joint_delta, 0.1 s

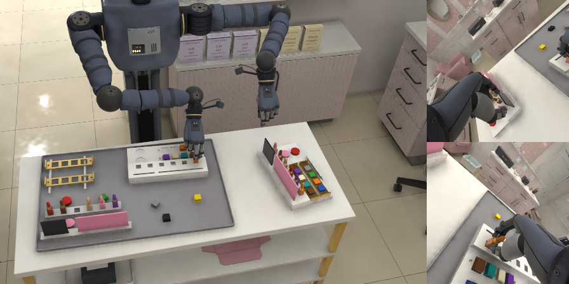R joints 73 -8 -100 87 -149 96 -79, 484 138 82, 12 -9 -99, 99 -8 12, 13, tips 15 33 124, 24 61 125, 7 62 125, -10 42 56, -22 42 51. L joints 89 92 -92 122 70 -54 31, 460 390 197, 1 0 -100, -100 10 -1, 21, tips 15 -22 124, 15 -72 125, 6 -44 74, -10 -40 66, -21 -39 60. Torso joints 758. Base. Camera 1764 -155 1468, -68 19 -71, 22 97 5

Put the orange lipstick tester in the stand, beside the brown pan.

R498498499497498497503487t501512496i499493498m499494498r500500500l501500500 L500500500500500500500501t500500500i500501500m500500500r500500499l500500500 B500500500
